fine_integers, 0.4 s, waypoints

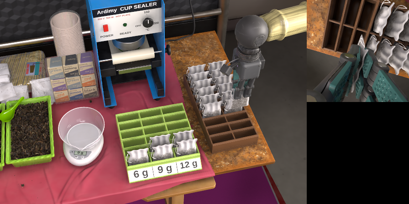R 529 -383 159, 1 0 -100, 68 -73 1, 6. Base. Camera 235 640 1274, 34 -58 -74, -87 -48 -2
52862,-38292,15932,29214,11476,121,633,0,0,0

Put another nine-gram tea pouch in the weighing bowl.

58250,-34485,18603,29472,10817,160,443,13,-1,5
